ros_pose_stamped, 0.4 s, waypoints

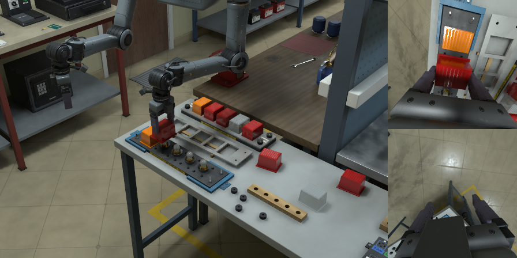R 540 -246 208, 0 0 -100, -63 -78 0, 94. L 395 122 126, -1 1 -100, -98 18 1, 74. Base. Camera 1625 1054 1154, -70 -45 -56, -53 85 -1
right_pose: {position: {x: 0.5400, y: -0.2458, z: 0.2075}, orientation: {x: 0.943, y: -0.332, z: 0.000, w: 0.002}}
right_gripper: {position: 0.0940}
left_pose: {position: {x: 0.3953, y: 0.1219, z: 0.1262}, orientation: {x: 0.639, y: -0.769, z: -0.005, w: 0.000}}
left_gripper: {position: 0.0737}
base: {forward: 0.0000, left: 0.0000, turn_left: 0.000}

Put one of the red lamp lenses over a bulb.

right_pose: {position: {x: 0.5407, y: -0.2456, z: 0.2079}, orientation: {x: 0.943, y: -0.332, z: 0.000, w: 0.001}}
left_pose: {position: {x: 0.3970, y: 0.1229, z: 0.1162}, orientation: {x: 0.639, y: -0.769, z: -0.003, w: 0.001}}
left_gripper: {position: 0.0717}
base: {forward: 0.0000, left: 0.0001, turn_left: 0.000}
